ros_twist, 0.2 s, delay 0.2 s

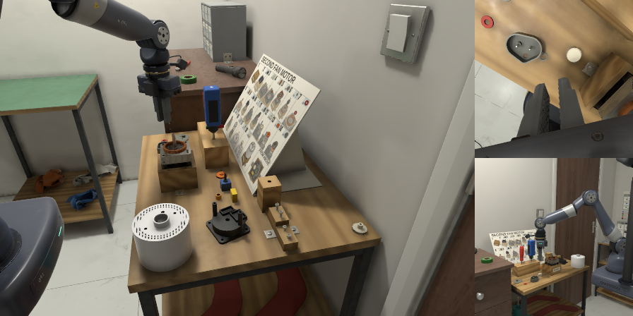R 415 380 137, 0 0 -100, 78 -63 0, 14. Base. Camera 435 -463 468, 20 85 -50, 97 -23 -1

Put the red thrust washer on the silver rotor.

twist: {linear: {x: -0.024, y: 0.204, z: -0.151}, angular: {x: -0.02, y: -0.02, z: 0.22}}
gripper: {position: 0.014}
cmd_vel: {linear: {x: 0.000, y: 0.000}, angular: {z: 0.00}}
